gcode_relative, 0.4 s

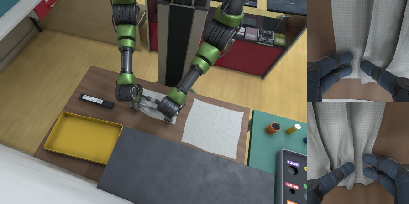R 338 -121 14, -1 0 -100, 100 -6 -1, 12, tips 0 -14 142, 12 15 144, -12 16 144. L 354 69 14, -1 0 -100, -100 6 1, 10, tips 0 12 141, 12 -15 144, -12 -15 144. Base. Camera 763 120 902, -45 -16 -88, -29 96 -2

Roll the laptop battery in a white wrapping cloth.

T1 G91 G1 X0.0 Y0.0 Z0.0 A0.0 B0.0 C0.0 S19.7
T1 M100 (thumb) 0.0 -3.9 2.7
T1 M100 (index) 0.0 2.6 1.7
T1 M100 (middle) 0.0 2.6 1.7
T2 G91 G1 X0.0 Y0.0 Z0.0 A0.0 B0.0 C0.0 S17.2
T2 M100 (thumb) 0.0 3.6 3.0
T2 M100 (index) 0.0 -2.5 2.0
T2 M100 (middle) 0.0 -2.4 1.8
